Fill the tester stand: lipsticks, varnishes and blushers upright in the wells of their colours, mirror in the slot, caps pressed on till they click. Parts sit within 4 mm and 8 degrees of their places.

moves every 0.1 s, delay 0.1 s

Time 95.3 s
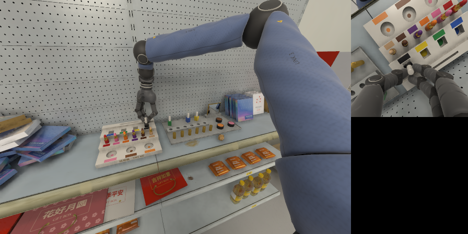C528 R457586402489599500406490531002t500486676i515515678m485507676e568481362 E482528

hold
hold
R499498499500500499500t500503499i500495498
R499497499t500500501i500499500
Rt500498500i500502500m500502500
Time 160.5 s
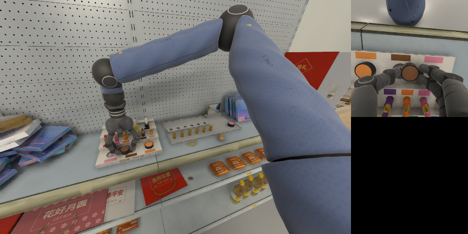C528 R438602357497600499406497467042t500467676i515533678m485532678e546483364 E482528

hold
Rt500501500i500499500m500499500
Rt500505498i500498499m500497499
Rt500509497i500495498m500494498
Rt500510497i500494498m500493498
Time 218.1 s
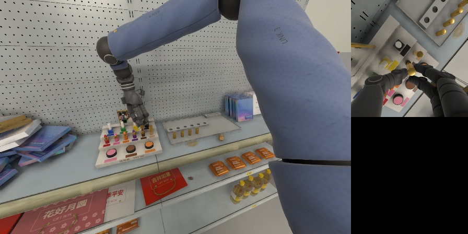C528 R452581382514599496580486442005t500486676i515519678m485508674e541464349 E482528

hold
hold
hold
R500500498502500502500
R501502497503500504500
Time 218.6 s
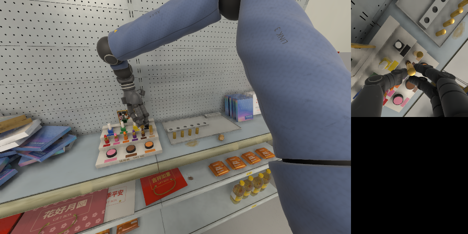C528 R452582383514599496580486442005t500486676i515519678m485508674e542465349 E482528

R501504497
R500507498
R498509499t500509497i500484494
R499509499
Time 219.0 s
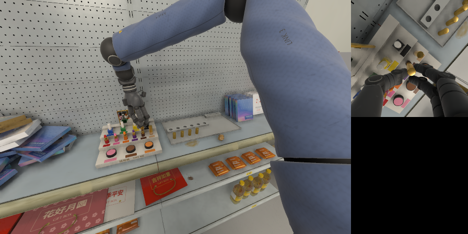C528 R452584382511599498580490441005t500486676i515519678m485508674e545467351 E482528

R500509499
R500509499
R499507499e499504504
R499506498e499503503
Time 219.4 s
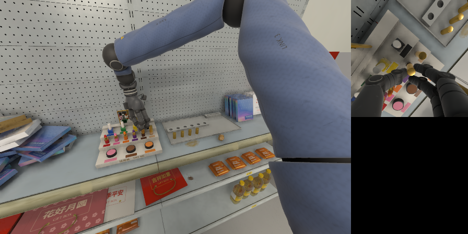C528 R452589382511599498580490441005t500486676i515519678m485508674e545468353 E482528

Re499503502
hold
hold
hold
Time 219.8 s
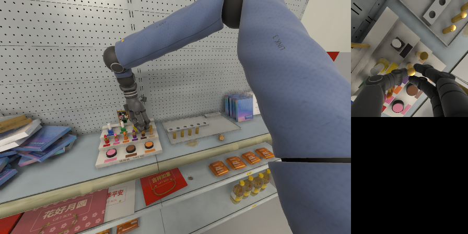C528 R452590382511599498580490441005t500486676i515519678m485508674e545469353 E482528

Rt500505498i500492497
R499498499t500499500i500499500
R499497499t500498500i500501500m500502500
R500496499t500497500i500503500m500503500
R500493499t500497500i500504500m500505501
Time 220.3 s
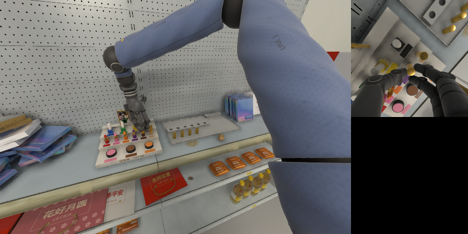C528 R452590382511599498580490441009t500483677i515520678m485509674e545468353 E482528

R500489498t500493500i500505500m500507502
R500485498i500503500m500508502
R502484498499500500500i500499500m500508502
R506486497498500501500m500506502
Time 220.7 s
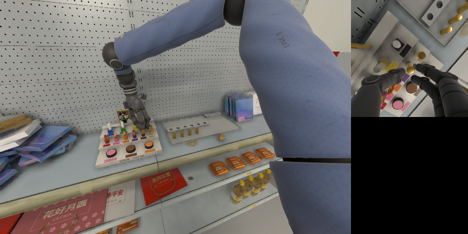C528 R452585382511599498580490441021t500477677i515524678m485516676e546466351 E482528

R510491495498500501500m500504502
R512495495498500500500m500503501
R510498496497500500500
R506502497
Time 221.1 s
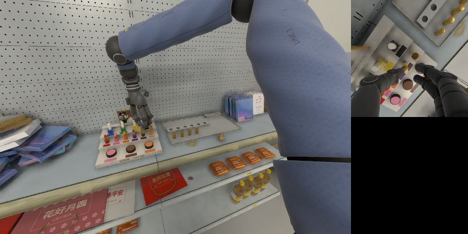C528 R457582381510599495581489442023t500476677i515522678m485521678e551466351 E482528

R503504497
R501505497
R500507498
R500509499
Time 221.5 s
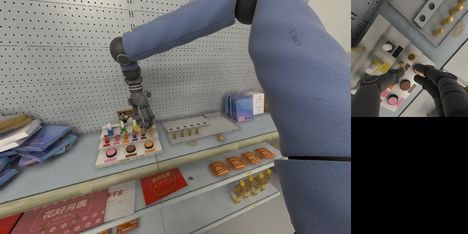C528 R458583380509599494581489442022t500478676i515522678m485522678e553467352 E482528

R500510499
R500510498t500496502
Rt500495503
R501510498e494503503
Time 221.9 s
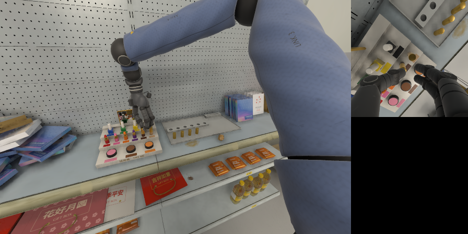C528 R458584381508600494581490442020t500480674i515522678m485522678e553467353 E482528

Rt500493504
Rt500492504
Rt500491505
R501509497t500486505i500505500m500505500
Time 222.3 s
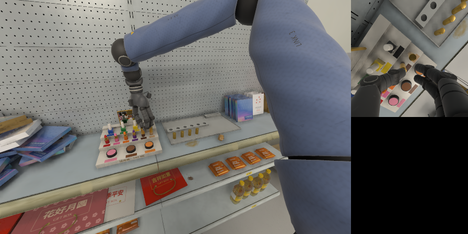C528 R458584381508600495581491442020t500480675i515522678m485522678e553467353 E482528

R501503497t500478504i500510500m500510500
R502496498t500477503
R504492499t500479502
R508490501t500487501
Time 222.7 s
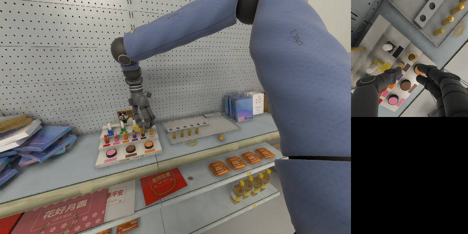C528 R459583381509599494581489442048t500461678i515531678m485531678e554466351 E482528

R520487504t500504499
R534486507t500510498
R545489510501500500500t500511498e536495492
R550493512t500507499e539496491
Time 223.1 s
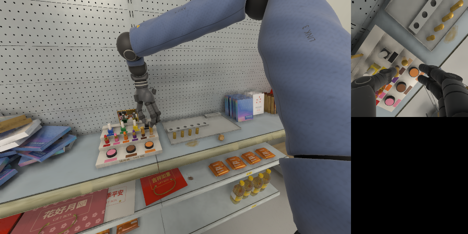C528 R470578383509599493581489442048t500461677i515532678m485532678e565463348 E482528

R551495512
R551497512501500499500
R551500511
R551501512e537503492
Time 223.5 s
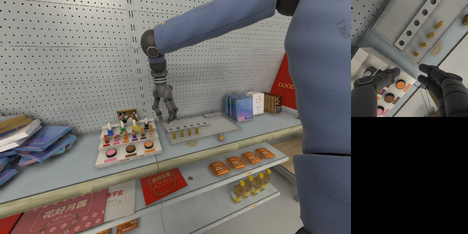C528 R491577389509599495581490442044t500466677i515532678m485532678e583464345 E482528

R551502512501500499500e536504491
R551504512e536507492
R550508511501500499500e536510494
R548511511e533511495
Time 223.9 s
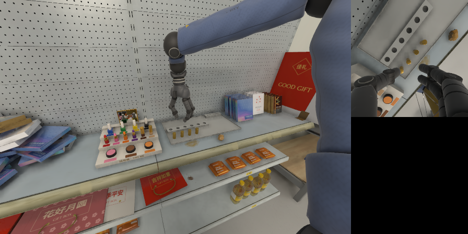C528 R513579395508600495581490442044t500466677i515532678m485532678e599466341 E482528

R541514509501500499500e528512497
R534517507
R522519504501500499500
R512519502
